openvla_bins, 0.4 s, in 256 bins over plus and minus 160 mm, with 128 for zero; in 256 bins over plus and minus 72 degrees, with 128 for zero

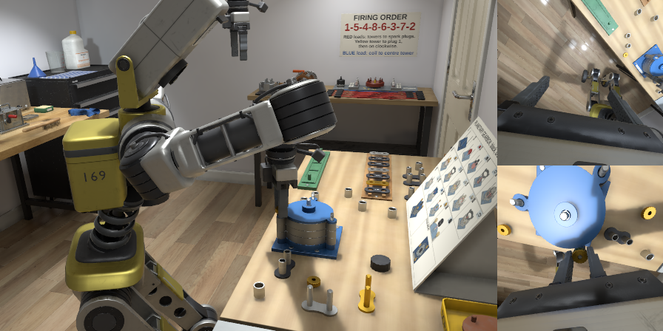R 76 101 1009, 3 94 35, 17 34 -92, 26. L -29 -337 1307, 3 94 35, 24 33 -91, 110. Base. Camera 1366, -3 -94 -35

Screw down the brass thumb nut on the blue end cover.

129 128 128 130 212 159 0 128 128 128 128 128 128 255 128 128 128
